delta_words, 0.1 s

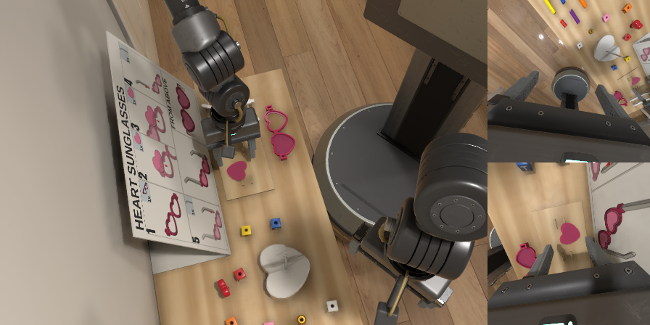R -93 926 422, 1 98 -19, -97 -4 -25, 62. L 158 713 126, 0 100 0, -75 0 66, 110. Base. Camera 1762, -7 91 40, 100 8 0

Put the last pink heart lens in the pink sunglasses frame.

R left 1 down 3 near 2 tipaway 1 ccw 7 tipright 1 close 5 L right 0 B500500500
